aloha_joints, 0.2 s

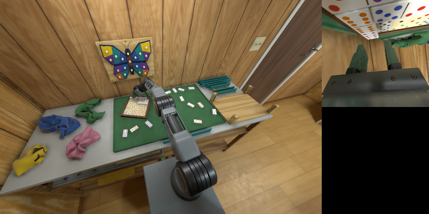R joints -4 74 35 51 57 93, 751 174 71, 28 68 -68, -92 38 0, 38. Torso joints 483. Base. Camera 16 144 689, 64 -19 -75, -28 -96 0
[-0.073, 1.295, 0.619, 0.891, 1.000, 1.618, 0.40, 0.483, 0.000, 0.000, 0.000]

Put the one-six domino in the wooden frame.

[-0.094, 1.152, 0.823, 0.818, 1.005, 1.568, 0.44, 0.484, 0.000, 0.000, 0.000]
